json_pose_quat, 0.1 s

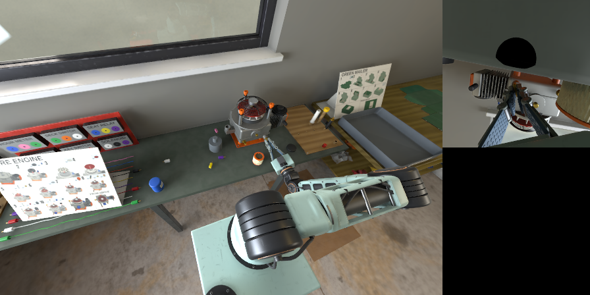R 438 -327 848, 100 -3 -1, 3 90 -44, 6. Base. Camera -10 111 1538, 57 -20 -79, -33 -94 0
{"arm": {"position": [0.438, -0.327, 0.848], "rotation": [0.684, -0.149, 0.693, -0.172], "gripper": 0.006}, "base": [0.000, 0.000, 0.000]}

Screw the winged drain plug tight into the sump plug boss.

{"arm": {"position": [0.438, -0.327, 0.847], "rotation": [0.705, 0.001, 0.709, -0.028], "gripper": 0.000}}
